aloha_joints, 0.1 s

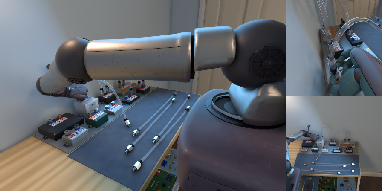R joints -15 93 -54 36 -3 55 153, 784 -176 99, 59 -38 -71, -50 -86 4, 6, tips 18 32 107, 18 61 108, 7 46 62, -11 44 55, -22 42 50. Torso joints 754. Base. Camera 81 360 451, 46 -79 -40, -87 -49 -3
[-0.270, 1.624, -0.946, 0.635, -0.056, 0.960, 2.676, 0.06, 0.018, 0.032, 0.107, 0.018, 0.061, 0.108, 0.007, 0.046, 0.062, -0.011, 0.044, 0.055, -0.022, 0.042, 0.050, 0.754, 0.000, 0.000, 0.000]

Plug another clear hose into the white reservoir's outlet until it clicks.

[-0.257, 1.647, -0.946, 0.604, -0.055, 0.968, 2.685, 0.00, 0.019, 0.056, 0.091, 0.024, 0.037, 0.089, 0.007, 0.046, 0.061, -0.011, 0.044, 0.055, -0.022, 0.042, 0.051, 0.754, 0.000, 0.000, 0.000]
